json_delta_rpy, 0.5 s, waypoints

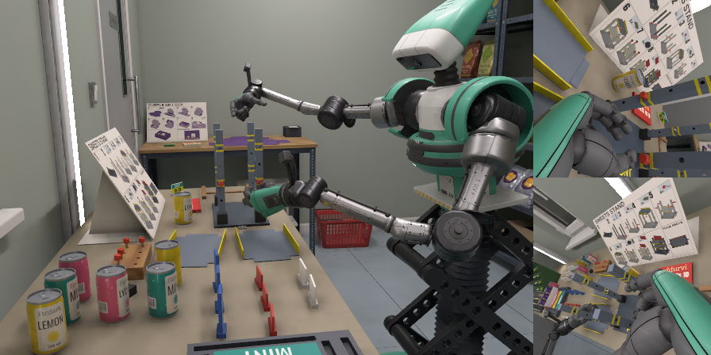R 553 -420 1134, -27 93 -24, 93 19 -30, 71, tips 15 -12 123, 16 105 124, 6 44 77, -10 40 66, -22 39 60. L 572 -41 939, 5 -100 1, -91 -4 42, 19, tips 15 -30 124, 24 -64 126, 6 -64 125, -10 -40 66, -21 -39 60. Base. Camera 718 1211 1229, -13 -97 -20, -99 14 -2

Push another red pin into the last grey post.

{"right": {"position": {"x": -28.4, "y": 7.7, "z": -21.3}, "rotation": {"roll": -3.6, "pitch": -6.4, "yaw": 6.8}, "grip": 0.49, "thumb": {"thumb_x": 0.2, "thumb_y": 16.2, "thumb_z": -0.6}, "index": {"index_x": -0.6, "index_y": -18.1, "index_z": -3.6}, "middle": {"middle_x": -0.4, "middle_y": -1.2, "middle_z": -3.0}, "ring": {"ring_x": -0.1, "ring_y": 0.0, "ring_z": 0.0}, "little": {"little_x": 0.4, "little_y": 0.1, "little_z": -0.6}}, "left": {"position": {"x": -2.7, "y": 29.8, "z": 20.4}, "grip": 0.21, "thumb": {"thumb_x": 0.1, "thumb_y": -0.2, "thumb_z": 0.0}, "index": {"index_x": 0.0, "index_y": -0.8, "index_z": 0.0}, "middle": {"middle_x": 0.0, "middle_y": 0.3, "middle_z": -0.4}, "ring": {"ring_x": -0.1, "ring_y": -0.2, "ring_z": 0.0}, "little": {"little_x": 0.2, "little_y": 0.1, "little_z": 0.0}}, "base": {"forward": -0.1, "left": -0.1, "turn_left": 0.0}}
